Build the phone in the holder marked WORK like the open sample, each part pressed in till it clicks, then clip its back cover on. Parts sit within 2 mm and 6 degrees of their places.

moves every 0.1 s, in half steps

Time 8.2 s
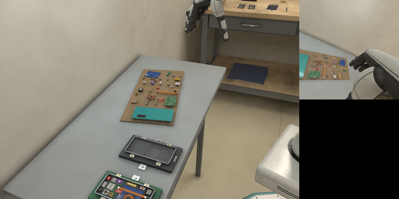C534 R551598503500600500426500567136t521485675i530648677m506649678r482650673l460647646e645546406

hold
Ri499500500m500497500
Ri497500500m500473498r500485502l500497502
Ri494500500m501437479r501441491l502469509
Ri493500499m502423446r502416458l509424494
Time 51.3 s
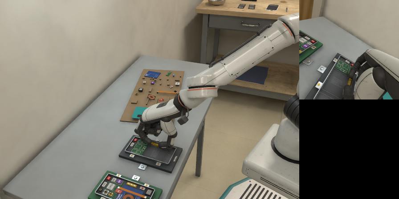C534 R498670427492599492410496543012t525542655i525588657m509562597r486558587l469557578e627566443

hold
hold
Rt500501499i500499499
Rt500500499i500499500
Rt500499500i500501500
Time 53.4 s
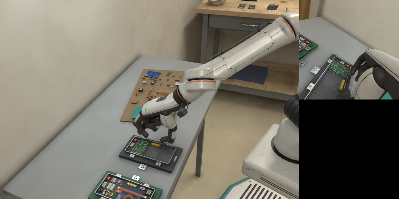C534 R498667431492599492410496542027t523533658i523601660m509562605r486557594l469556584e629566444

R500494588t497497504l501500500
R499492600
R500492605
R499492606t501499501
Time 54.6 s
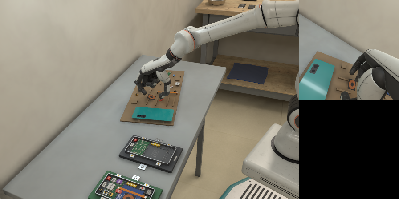C534 R496663499494599491409498542036t521527665i521606666m509562605r486557594l470556584e620567452

R500492605
R500492605
R500494605501500499500
R500496605
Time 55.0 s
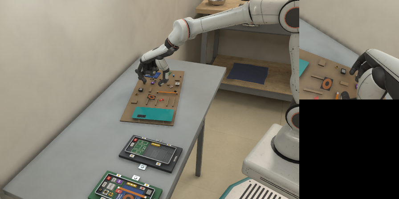C534 R496662520495599491409499541036t521527665i521606666m509562605r486557594l470556584e612570461

R499498603
R500500605503500500500
R501504598
R500508591
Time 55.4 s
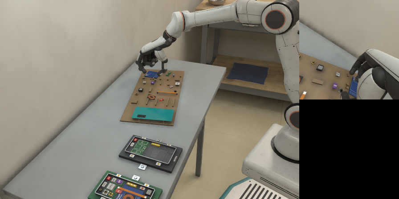C534 R496662542496600492409500541036t521527665i521606666m509562605r486557594l470556584e604576473

R500512568501500501500
R500514548
R501514524
R501512504
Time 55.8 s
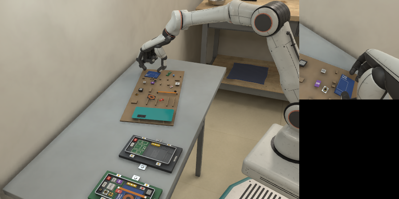C534 R495666556496600492409500540036t521527665i521606666m509562605r486557594l470556584e600580480

R501506499
R501500499
R501498499
hold
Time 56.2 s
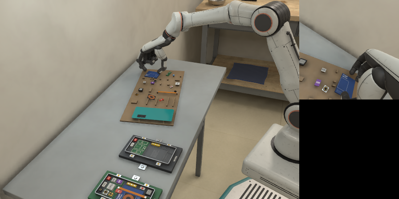C534 R495667556496600492409499541036t521527665i521606666m509562605r486557594l470556584e600580480

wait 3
R501496499
hold
hold
R501498499
hold
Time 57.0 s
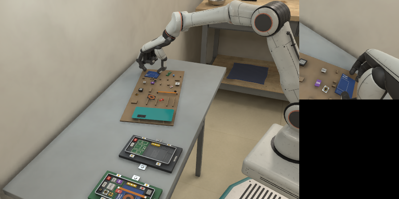C534 R495667556496600492409499541036t521527665i521606666m509562605r486557594l470556584e600580480

R501502499
R503508500497500500500
R503512500
R503514500
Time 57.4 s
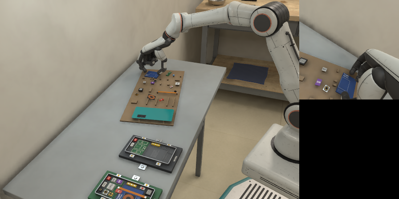C534 R495668556496600491409500541036t521527665i521606666m509562605r486557594l470556584e600581481

R503510500
R503506500
R501502499
hold
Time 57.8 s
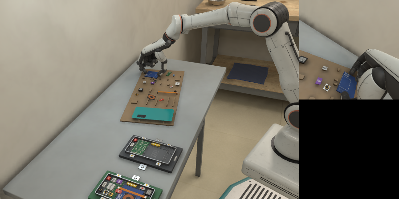C534 R495670556496600491409500541036t521527665i521606666m509562605r486557594l470556584e600581481

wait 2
Rt500502499i500499500
Rt501506499i501494499m500500498r500500498l500500499
Rt500502498i500499500m500500501r499500500l500500501
Rt500505499i501495499m500500498r500500498l500500498
Rt500510498i501490498m500500495r500500496l501500496
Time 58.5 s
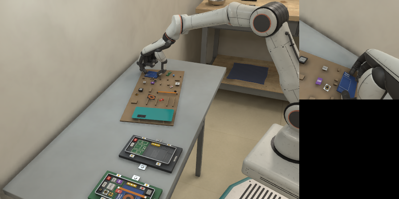C534 R495670556496600491409500541032t522529663i522604665m509562605r486557593l470556584e600581481

Rt501513498i502487497m500500495l501501496
R503496500m500500495r500500496l501501496
R503490500t501513496m500500496r500500496l501501497
R501482499m500500496r500501496l501501497
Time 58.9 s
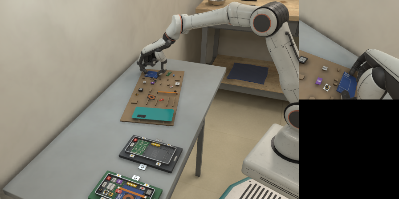C534 R495670556496600491409500541032t522529664i522604666m509562598r486557587l470557579e600581481

R501478499m500500496r500501496l500501497
R503474486i502487496m500500496r499501496l500501497
R503470463m500500496r499501496l500501497
R501468436m501501496r499501497l500501497
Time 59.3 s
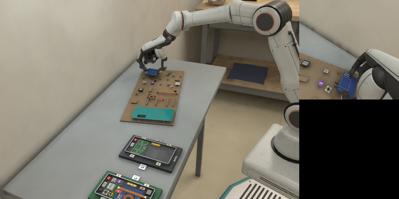C534 R496666554496599491409500541032t522530664i522604666m509562594r486558583l470558575e602579478

R501472414
R503476398m500502498r500502498l500501498
R503482393
R504484388
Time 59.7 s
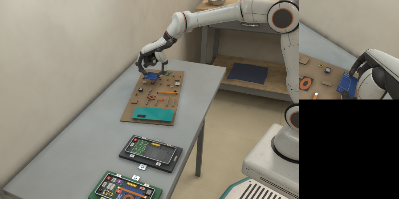C534 R496660535495600491409499541033t522529664i522604666m509563590r486559580l469559573e609572465

R503488390m500500499r499502499
R501490391
R503492390499500499500
R506490390
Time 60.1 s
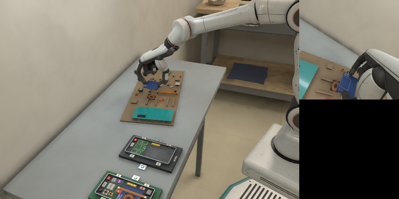C534 R496658508495600492409499541033t522529664i522604666m509564589r485561579l469560572e618568455

R504492391
R503496390
R503498390
R501496391
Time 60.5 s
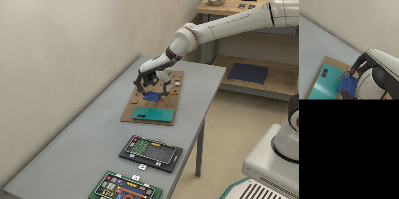C534 R496657484496600492409499541033t522530664i522604666m509564589r485561579l469560572e626566448

R501498391499500499500
R503500390
R504500391
R504502391
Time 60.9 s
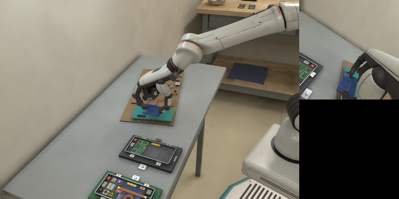C534 R496658463496600492409500542033t522530664i522604666m509564589r485561579l469560572e630566446

R503504393
R503506393
R503508393
R503512395500500500500
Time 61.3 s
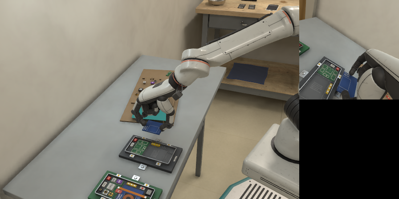C534 R497659439496600492409500542033t522530664i522604666m509564589r485561579l469560572e630566445

R501514402
R503516415
R503518438
R503516463
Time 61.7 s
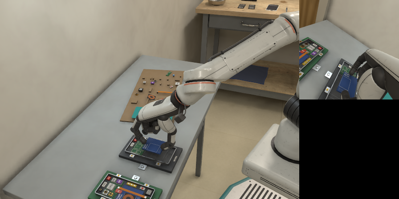C534 R497663418496600493409499542033t522530664i522604666m509564589r485561579l469560572e625566442

R501514484
R501508499
hold
hold
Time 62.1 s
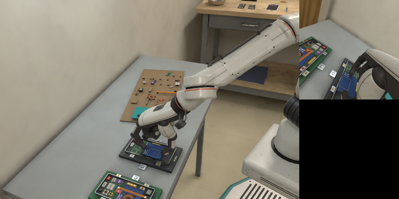C534 R497665415496600493409499542033t522530664i522604666m509564589r485561579l469560572e624567442

R501500501
hold
R503502503499500501500
R504504507493500504500
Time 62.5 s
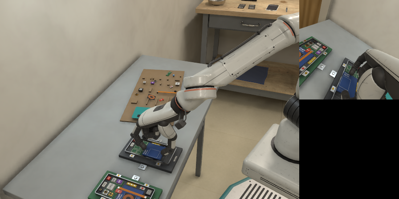C534 R497665415496600492409500542033t522530664i522604666m509564589r485561579l469560572e624567442

R504508507493500504500
R503508506
R501506501
R501504501
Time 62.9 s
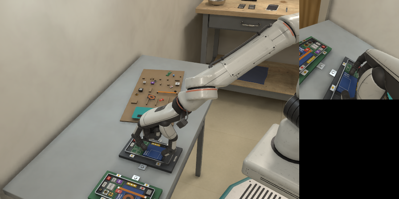C534 R497668416494599489409499542033t522530664i522604666m509564589r485561579l469560572e625566442

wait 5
R501498501
hold
hold
Rt501507498i501494498
Rt500501500i500500501
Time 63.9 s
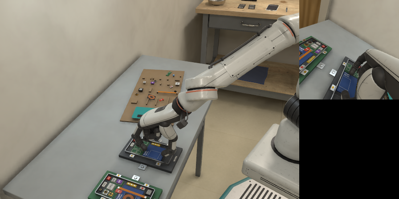C534 R497668416494599489409499542033t523530664i522604666m509564589r485561579l469560572e625566442

R501492501t500499502i500501502
R501482501
R501480501
R501488501t500498501i500501500m500499507r500499502l500499502
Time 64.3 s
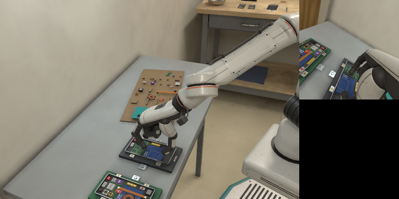C534 R497665416494599489409499542035t522528666i522605668m509564589r485561579l469560572e626566443

Rt499498501m500497510r500497509l501497508
Rt499498500i499502500m500499512r500498506l501498505
Rm500500509r500498509l501498508
R503500508t501504490i501496490m500501507r500499508l501498507
